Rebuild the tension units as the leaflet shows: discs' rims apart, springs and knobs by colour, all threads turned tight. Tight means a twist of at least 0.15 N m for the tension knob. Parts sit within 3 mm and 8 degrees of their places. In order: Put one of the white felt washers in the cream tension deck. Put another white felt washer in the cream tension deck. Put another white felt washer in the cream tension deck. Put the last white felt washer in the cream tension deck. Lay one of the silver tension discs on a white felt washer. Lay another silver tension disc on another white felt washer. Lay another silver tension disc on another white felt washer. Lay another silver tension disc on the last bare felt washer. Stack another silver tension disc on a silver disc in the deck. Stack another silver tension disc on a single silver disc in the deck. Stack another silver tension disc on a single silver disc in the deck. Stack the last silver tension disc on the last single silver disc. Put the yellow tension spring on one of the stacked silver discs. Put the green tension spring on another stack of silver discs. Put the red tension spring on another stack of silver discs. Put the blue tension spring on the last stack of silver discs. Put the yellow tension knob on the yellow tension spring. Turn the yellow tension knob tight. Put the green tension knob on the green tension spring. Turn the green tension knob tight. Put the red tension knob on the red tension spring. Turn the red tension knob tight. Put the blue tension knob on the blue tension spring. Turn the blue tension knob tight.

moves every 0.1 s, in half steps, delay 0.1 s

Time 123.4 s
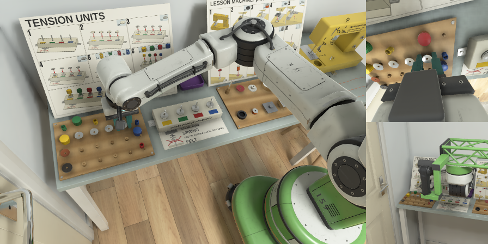C557 R472676356500600500594500535025e554598375

R500500500500500500494
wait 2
R501484498
R503464499
R511440505e513462509
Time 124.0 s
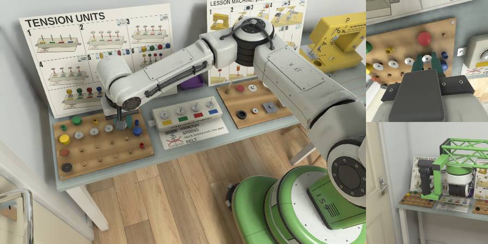C557 R472674356500600500594500535024e554596375

R527428510e531450515
R556438517e554454523
R580460524
R595476531
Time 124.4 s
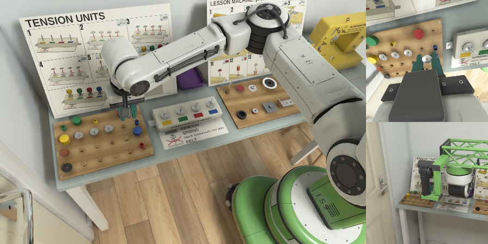C557 R480661359500600500594500535024e566587380

R599490531
R588498526e589488513
R572504521
R546512513
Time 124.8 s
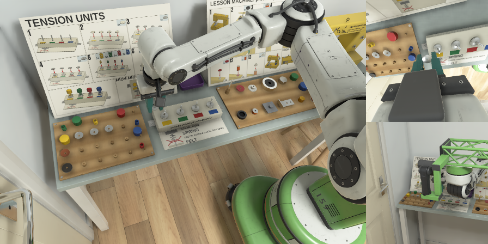C557 R500659365500600500594500535024e585585383

R522516507
R506512502
hold
hold
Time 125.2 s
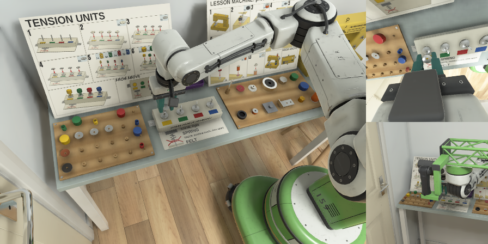C557 R504661366500600500594500535024e587586383

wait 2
R498506499
R498514499
R500520500
R500524500
